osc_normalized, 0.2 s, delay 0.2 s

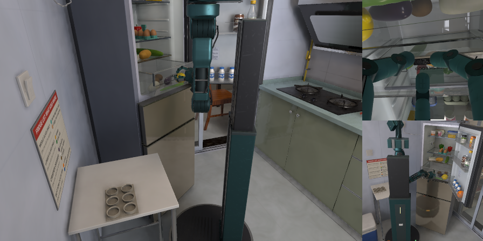R 252 -428 1165, 82 -55 -13, 51 61 61, 23, tips 0 -21 153, 17 10 152, -16 9 151. Base. Camera 15 1031 1529, 14 -90 -42, -99 -14 -2

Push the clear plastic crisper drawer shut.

[0.079, -0.045, 0.002, 0.000, 0.000, 0.000, 0.66, 0.000, 0.000, 0.000, 0.000, 0.000, 0.000, -0.006, 0.004, 0.007, 0.000, 0.000, 0.000]
